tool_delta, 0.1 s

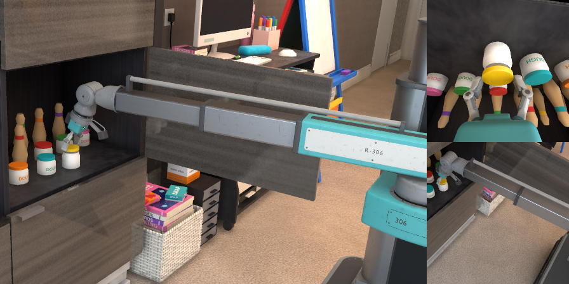R -404 620 1715, -34 93 13, -35 0 -94, 52. Camera 1207, 3 31 95, 100 -8 0

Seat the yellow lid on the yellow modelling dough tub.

R504500510500500500490
